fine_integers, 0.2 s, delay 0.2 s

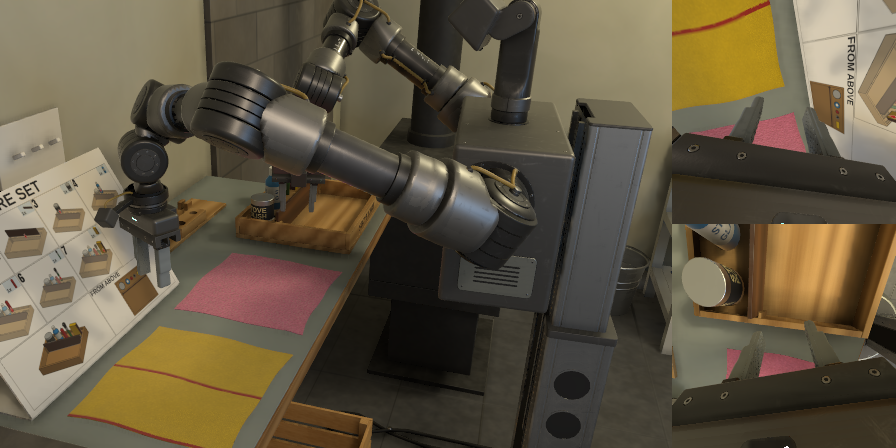R 462 -139 103, 9 -22 -97, -96 -27 -3, 50. L 608 242 109, 0 0 -100, 86 -52 0, 50. Base. Camera 111 1134 638, 19 -90 -40, -98 -22 3
46167,-13854,10277,23919,-18126,3205,5040,60762,24203,10893,27334,15444,-14,5047,0,0,0

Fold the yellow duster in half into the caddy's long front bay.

48929,-6163,8925,20631,-22495,1609,5040,60727,24205,10932,27336,15438,-19,5047,0,0,2
